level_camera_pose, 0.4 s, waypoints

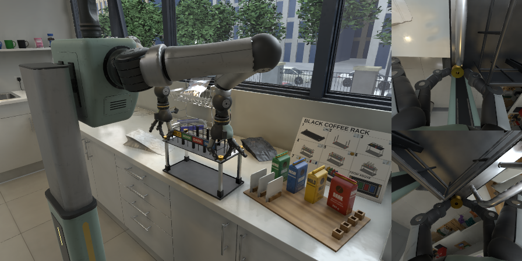R 97 456 934, 0 100 0, 99 0 15, 20, tips 0 -20 144, 23 98 133, 0 18 146, -23 97 134. L -163 456 1178, 1 100 -1, 69 -2 -73, 23, tips 0 22 145, 23 -102 130, 0 -18 146, -23 -102 130. Base. Camera 661, -1 34 94, 100 2 0
R524614483500600500599500515020t500500500i500500500m500500500r500500500 L459614545501600499569498427023t500500500i500500500m500500500r500500500 B500500500

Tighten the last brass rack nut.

R524614484500600500600500510005t500510497i500490507m500483494r500493505 L459614545501600499564498423003t500487495i500508507m500519492r500508507 B500500499
